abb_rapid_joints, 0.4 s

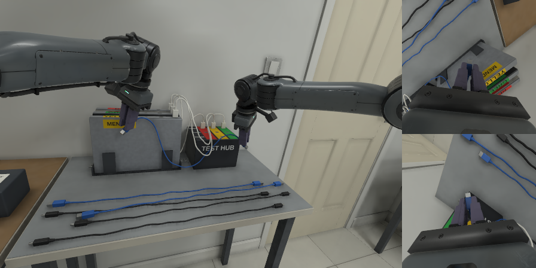R joints 3 19 -32 96 12 -85 -21, 443 -217 148, 22 -24 -95, -65 69 -32, 14. L joints 5 20 -35 106 10 -94 -20, 445 191 212, 25 22 -94, 68 66 33, 14. Torso joints 641. Base. Camera -144 156 405, 89 -30 -35, -29 -95 10
T_ROB_R: MoveAbsJ [2.8,19.0,-32.2,96.5,11.6,-85.4,-21.1], vmax, fine, tool0;
T_ROB_R: g_MoveTo 13.7;
T_ROB_L: MoveAbsJ [5.3,20.3,-34.6,105.8,9.6,-94.4,-19.9], vmax, fine, tool0;
T_ROB_L: g_MoveTo 13.7;
Set_torso [640.9];
Set_base [0.0,0.0,0.0];

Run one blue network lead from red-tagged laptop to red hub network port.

T_ROB_R: MoveAbsJ [3.0,14.8,-30.6,99.4,16.5,-79.7,-15.1], vmax, fine, tool0;
T_ROB_R: g_MoveTo 0.0;
T_ROB_L: MoveAbsJ [9.6,16.6,-35.2,107.7,14.6,-91.9,-11.7], vmax, fine, tool0;
T_ROB_L: g_MoveTo 0.0;
Set_base [-0.1,0.0,0.0];
